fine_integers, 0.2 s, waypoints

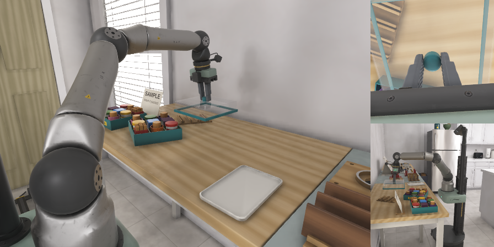R 643 224 144, 15 -2 -99, -4 -100 1, 25. Base. Camera -39 -409 339, 63 71 -31, 74 -67 -1
64289,22390,14427,31153,-643,2433,2470,0,0,0

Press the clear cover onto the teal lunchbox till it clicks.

59130,25325,15568,30847,-2382,2394,0,2,12,-1
